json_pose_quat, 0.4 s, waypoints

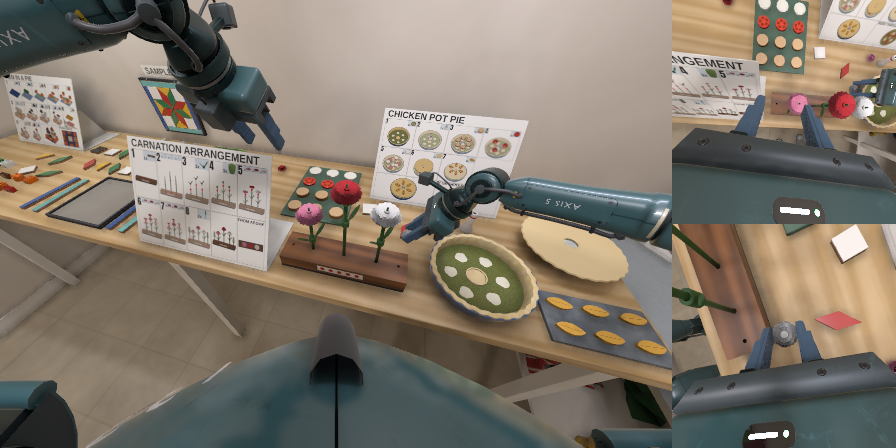R 504 -190 95, 20 46 -87, 92 -39 1, 32. L 488 127 355, 46 -19 -87, -38 -92 0, 51. Base. Head 0 46. Camera 110 0 533, 70 0 -72, 0 -100 0
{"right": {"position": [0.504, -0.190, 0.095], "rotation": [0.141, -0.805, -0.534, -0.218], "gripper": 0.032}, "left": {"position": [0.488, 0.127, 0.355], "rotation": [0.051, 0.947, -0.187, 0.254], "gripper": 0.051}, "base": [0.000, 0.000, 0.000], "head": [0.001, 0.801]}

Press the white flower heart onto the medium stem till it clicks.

{"right": {"position": [0.453, -0.225, 0.172], "rotation": [0.118, -0.859, -0.443, -0.229], "gripper": 0.022}}
